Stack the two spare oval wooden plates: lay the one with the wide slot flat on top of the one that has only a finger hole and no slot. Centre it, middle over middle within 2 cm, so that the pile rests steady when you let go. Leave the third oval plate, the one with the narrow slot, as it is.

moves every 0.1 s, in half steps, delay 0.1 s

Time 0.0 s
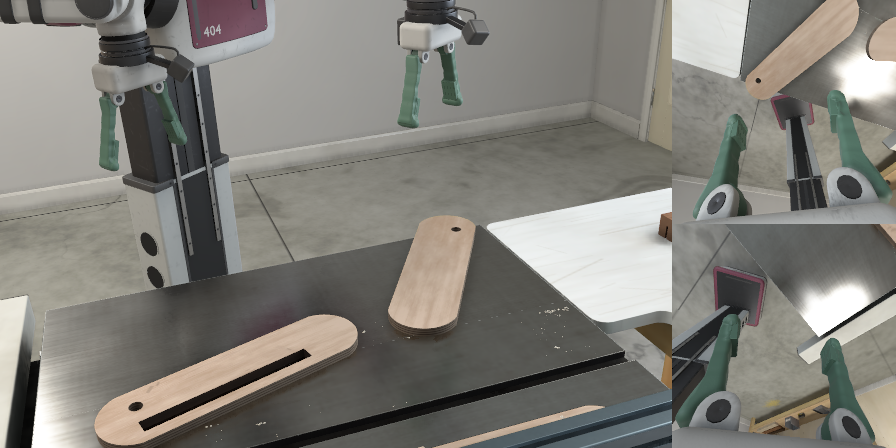C525 R428584486500600500438500422100e370526479 L527579498500600500438500422100e514537556

hold
R500504500 L500504500
R500514500e500516500 L500514500e500516500
R500530500e499524502 L500530500e500530500
R500542500e500544500 L500542500e500542500
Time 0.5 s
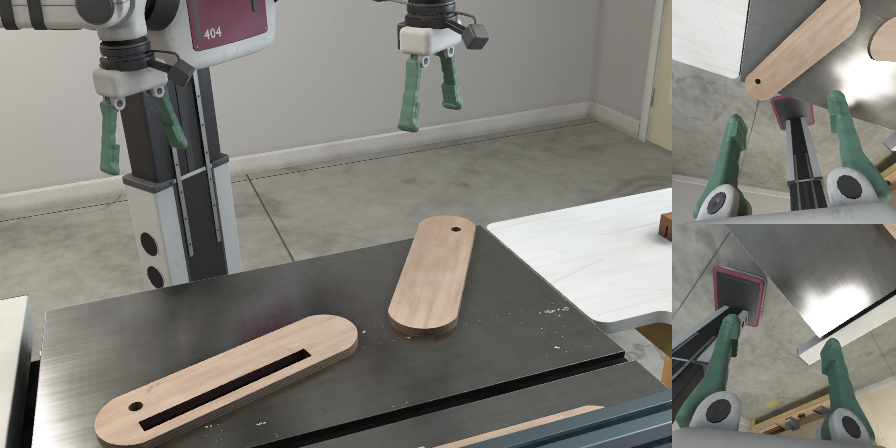C525 R428587486500600500438500422100e370528478 L527582498500600500438500422100e514538556

R500552500e499570496 L500550500e500550500
R500546500e501564496 L500548500e500546500
R500536500e501544498 L500538500e500536500
R501532503e500534500 L499532502e500532500
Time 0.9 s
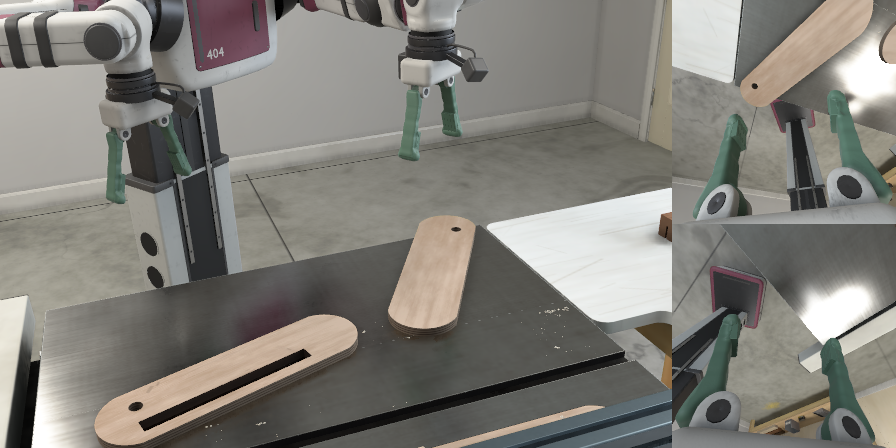C525 R428598485500600500438500422100e370542478 L527593498500600500438500422100e514550556

R501534503e500534500 L499534502e500536500
R500538500e500538500 L499538502e500540500
R500536500e500534500 L500536500e500536500
R500536500e500534500 L500536500e500534500
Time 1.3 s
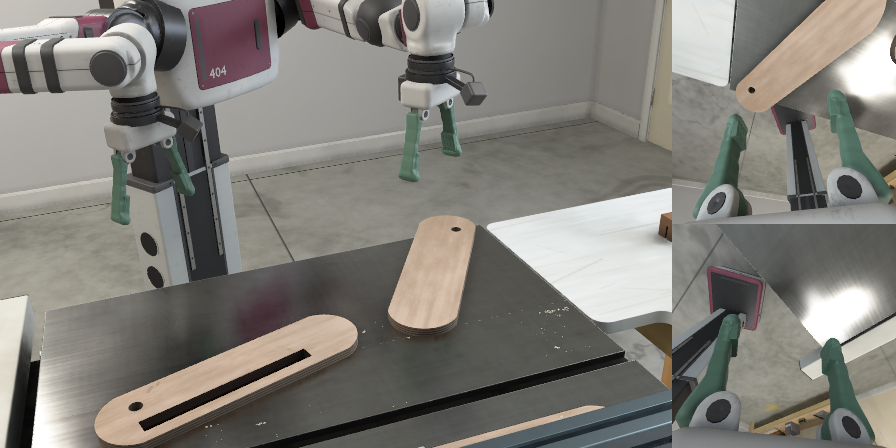C525 R428606486500600500438500422100e370550478 L527601498500600500438500422100e514558556

R500534500e500534500 L500534500e500534500
R500534500e500536500 L502534501e500536500
R500530500e501522503 L502530501e500532500
R502520501e501500504 L500520500e500524500
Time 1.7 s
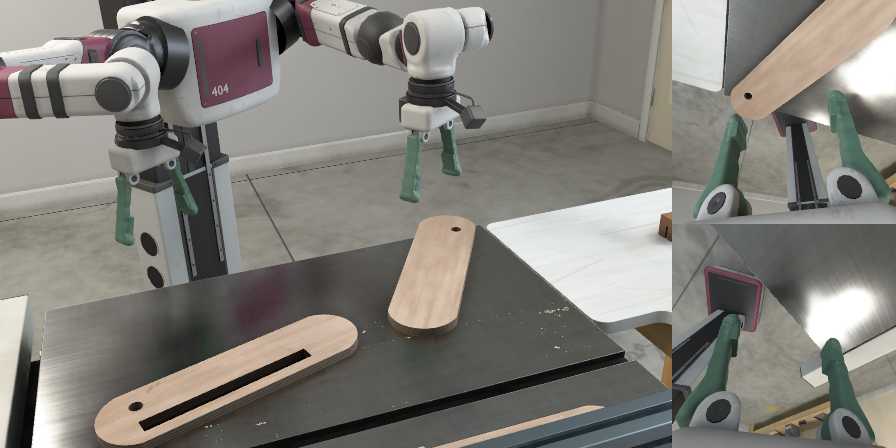C525 R428613486500600500438500422100e370556478 L527608498500600500438500422100e514564556

Re499496504
R499500502
hold
L499502502
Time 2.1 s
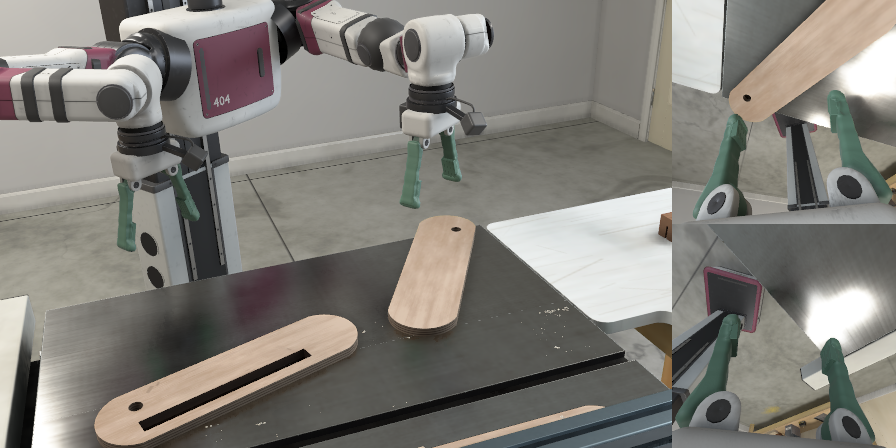C525 R428614486500600500438500422100e370555479 L527609498500600500438500422100e514566556

hold
R501498496500502500500 L506500502
R503494491500508500500 L516500508499496502500
R509488482503516499500 L534500517499492502500
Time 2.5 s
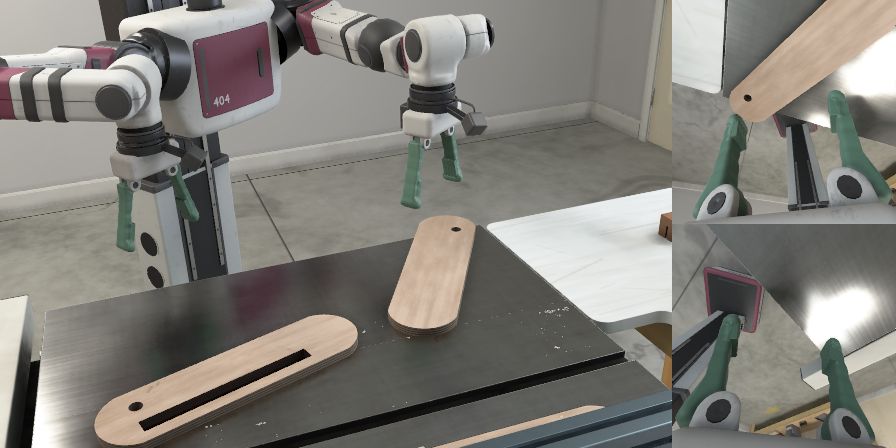C525 R429614485500600500436500423100e370555479 L528609498500600500438500422100e514566556

R515482469505526498500 L556498527497486503500
R520480456506536496500 L571498534497484503500
R526478446506544494500 L576500542497482503500
R528480440507546492500 L577500547497482503500
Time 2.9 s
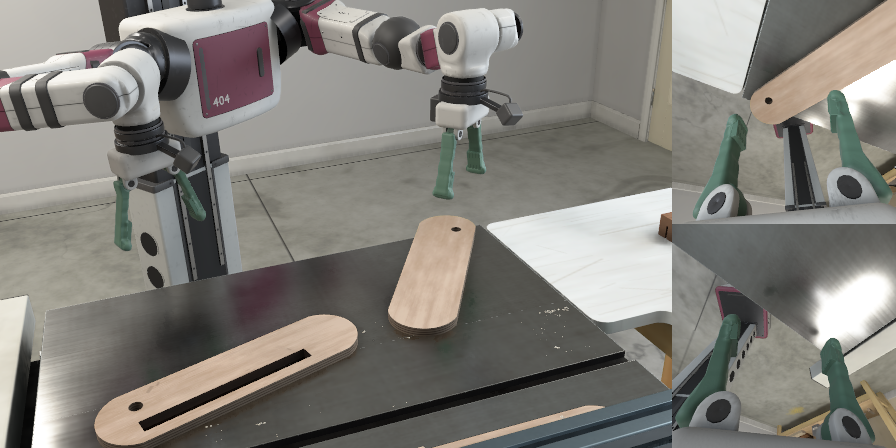C525 R432610477503600504421505439100e371561477 L541609505498600498446497416100e521567560

R529486438507548492500 L575498551497482503500
R531492437509548493500 L571496551497482503500
R531498437510548491500 L568498552497482501500
R534504436510548491500 L560500547499484502500
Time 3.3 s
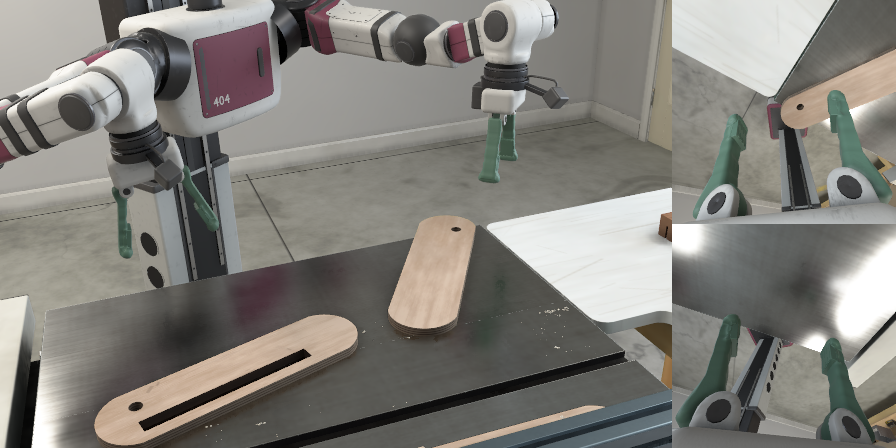C525 R440607462513599510404515476100e379574472 L559608517496600494460493408100e532568571

R534510436511548493500 L542498537499488502500
R533518438512546496500 L526498522
R531524439512546496500 L511500510500498500500
R532528441512548496500
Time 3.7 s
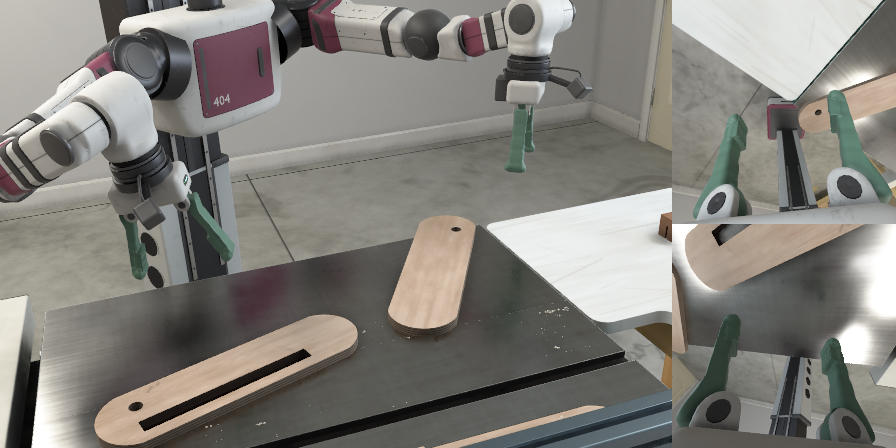C525 R447610449521597514403520512100e390582470 L566608523495600493466492406100e535567575

R533532444513548498500
R534536448515546501500
R532538452516546504500
R531540456516546504500 L500502500
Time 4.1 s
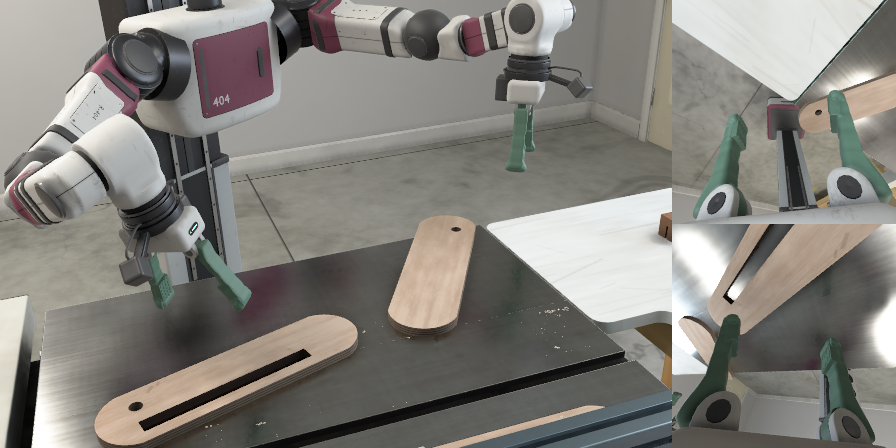C525 R454618437526595518413515547100e401586468 L565608523495600493466492406100e535567575

R531542460515548505500
R530540464515546505500
R527534472513540505500
R520526480509532503500
